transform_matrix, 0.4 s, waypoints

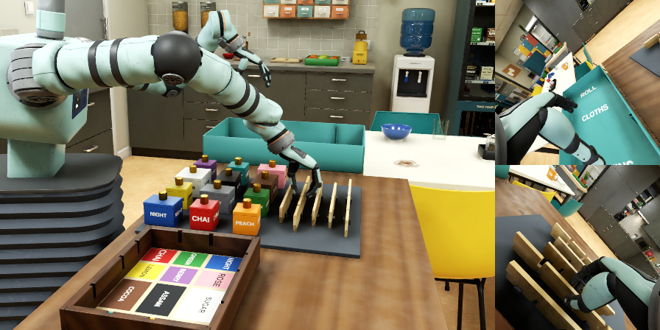R 627 -216 50, 0 0 -100, 94 -33 0, 14, tips 13 26 105, 20 52 106, 5 53 105. L 565 243 240, 0 0 -100, -100 0 0, 81, tips 13 10 103, 18 -89 104, 3 -90 105. Base. Camera 357 -1286 438, 12 95 -28, 99 -12 1
right matrix: 0.334 0.943 -0.002 0.627 0.943 -0.334 0.001 -0.216 0.000 -0.002 -1.000 0.050; gripper: 0.014; thumb: 0.013 0.026 0.105; index: 0.020 0.052 0.106; middle: 0.005 0.053 0.105
left matrix: 0.000 -1.000 -0.003 0.565 -1.000 0.000 0.001 0.243 -0.001 0.003 -1.000 0.240; gripper: 0.081; thumb: 0.013 0.010 0.103; index: 0.018 -0.089 0.104; middle: 0.003 -0.090 0.105
base: 0.000 0.000 0.000

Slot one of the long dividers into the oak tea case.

right matrix: 0.334 0.943 -0.001 0.627 0.943 -0.334 0.001 -0.216 0.001 -0.002 -1.000 0.045; gripper: 0.015; thumb: 0.013 0.025 0.105; index: 0.020 0.053 0.106
